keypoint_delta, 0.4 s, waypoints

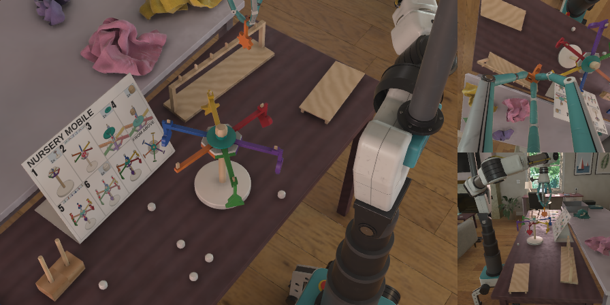R 42 1160 1336, 0 100 0, -70 0 -72, 14, tips 0 -21 199, 8 5 199, -9 5 199. Base. Camera 1574, -1 79 61, 100 1 0

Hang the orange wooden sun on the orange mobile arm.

R501493494492499486510499508t500511497i490490495m509492496
